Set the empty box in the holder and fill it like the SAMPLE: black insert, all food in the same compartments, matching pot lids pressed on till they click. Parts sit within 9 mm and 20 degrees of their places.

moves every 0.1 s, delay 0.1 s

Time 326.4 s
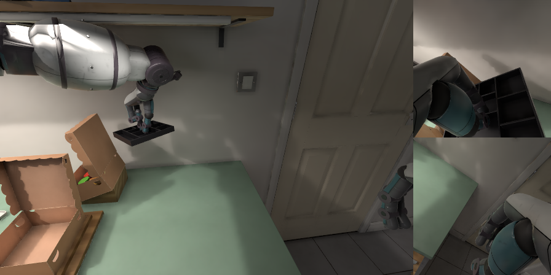C521 R588572291500600500499500600023t521536653i530580654m506579654e657537174 L460575414499600498581500441000t521450653i525433655m509444579e390503330 E521521

hold
hold
hold
hold
hold
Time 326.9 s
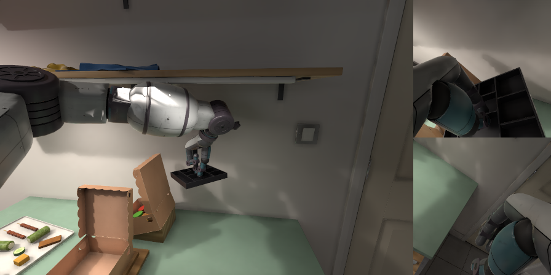C514 R596575277500600500514500599023t521536653i530580654m506579654e647539150 L488577418499600498571500429000t521450653i525433655m509444579e407506345 E530514

hold
L500507494501506500500
L499517487501513499500
L497527478500521499500
L497530474500526499500
L500529471500529499500
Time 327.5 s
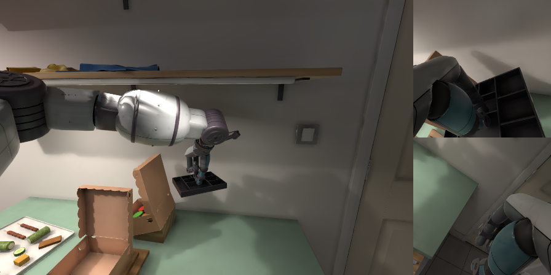C513 R596575277500600500514500599023t521536653i530580654m506579654e647539150 L488586410499600500550500413000t521450653i525433655m509444579e397510343 E530514

L503524470500529499500e463521490
L505519470500529498500e465521489
L506516470500530498500
L507513470500530499500
L508510470500530499500
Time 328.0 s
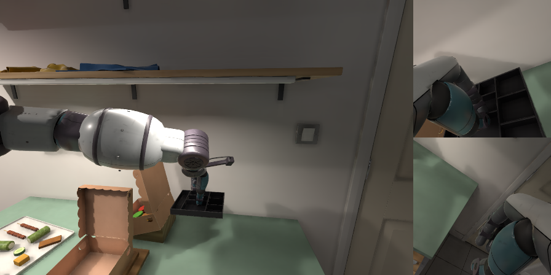C513 R596575277500600500514500599023t521536653i530580654m506579654e647539150 L490596395499600501501501400000t521450653i525433655m509444579e381518338 E530514

L509509470499530499500
L509509470499530499500
L509509470499530499500
L509509471499530499500
L509508471499529499500e484515492
